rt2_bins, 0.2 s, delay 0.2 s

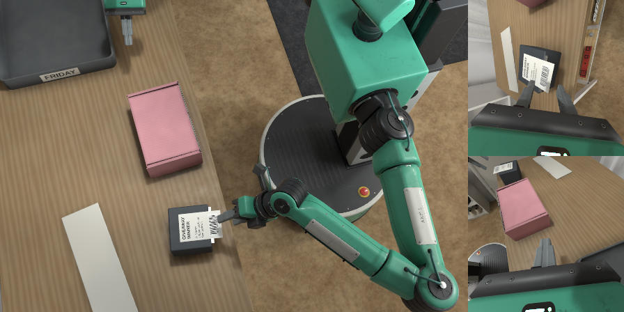R 670 -247 163, 18 74 -65, 97 -23 1, 0. L 518 344 117, 66 -11 -74, -73 12 -67, 44. Base. Camera 589 653 1310, -10 -37 -92, -97 26 0

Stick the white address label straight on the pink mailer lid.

0 128 128 128 128 128 128 254 136 126 120 128 128 128 154 128 128 128
